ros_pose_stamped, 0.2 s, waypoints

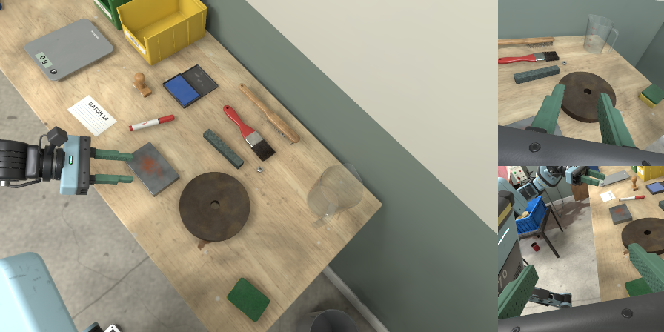R 440 -184 294, -11 93 -36, 99 8 -9, 110. L 491 282 218, 77 -52 -36, -56 -83 0, 40. Camera 429 -23 897, 37 19 -91, 73 -67 15
right_pose: {position: {x: 0.4396, y: -0.1837, z: 0.2941}, orientation: {x: -0.577, y: -0.589, z: -0.354, w: 0.441}}
right_gripper: {position: 0.1100}
left_pose: {position: {x: 0.4909, y: 0.2817, z: 0.2183}, orientation: {x: 0.788, y: -0.242, z: 0.541, w: 0.166}}
left_gripper: {position: 0.0401}

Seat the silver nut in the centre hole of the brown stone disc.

right_pose: {position: {x: 0.4399, y: -0.1835, z: 0.2942}, orientation: {x: -0.577, y: -0.589, z: -0.354, w: 0.441}}
left_pose: {position: {x: 0.5411, y: 0.2625, z: 0.1883}, orientation: {x: 0.813, y: -0.231, z: 0.509, w: 0.162}}
